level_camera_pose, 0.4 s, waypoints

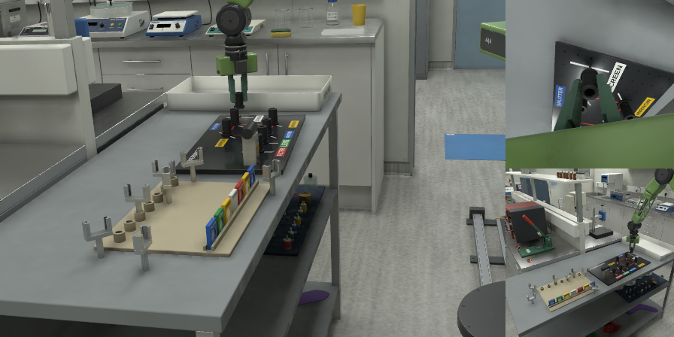R -67 482 2050, 0 100 0, 94 0 33, 24. Base. Camera 546, -2 32 95, 100 6 0
R483620762500600500594500533024 B500500500

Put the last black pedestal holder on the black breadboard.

R483622764500600501594500533016
